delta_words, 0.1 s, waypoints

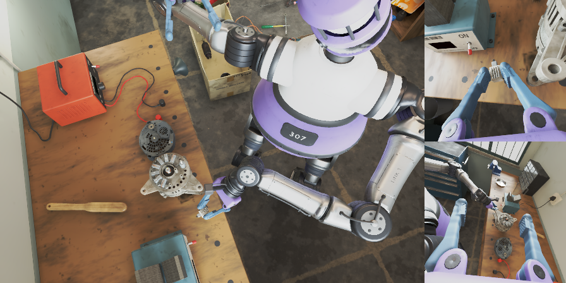R -71 524 491, 22 39 -89, -96 -7 -26, 100. L -67 913 136, -63 66 -41, -54 0 84, 20. Camera 977, -5 93 37, 100 5 0

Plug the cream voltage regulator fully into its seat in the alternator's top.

R right 0 L up 51 near 1 cw 13 close 20
